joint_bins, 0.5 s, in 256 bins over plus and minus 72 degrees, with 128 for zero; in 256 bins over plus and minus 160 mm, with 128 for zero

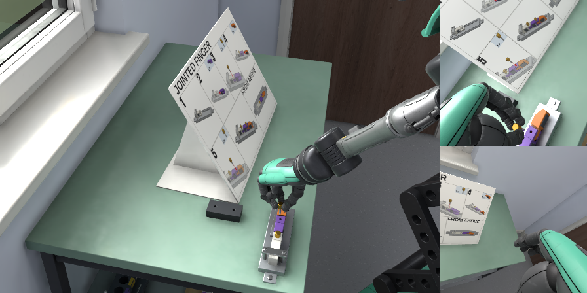R joints 117 14 -78 114 -100 103 -83, 356 73 400, 0 0 -100, 100 0 0, 96, tips 15 -12 123, 21 106 124, 4 106 125, -13 107 122, -28 104 102. L joints 56 129 -107 141 -2 -20 90, 218 423 78, 0 0 -100, -98 -19 0, 2, tips 15 -37 124, 24 -53 125, 6 -55 125, -10 -43 56, -22 -41 51. Torso joints 273. Base. Camera -305 963 779, 64 -47 -61, -58 -81 2

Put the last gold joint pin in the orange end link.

128 128 128 128 128 128 128 255 128 128 128 128 128 128 128 128 128 128 128 128 128 128 128 129 126 126 127 127 127 128 0 128 128 128 128 128 128 128 128 128 128 128 128 128 128 128 128 128 128 128
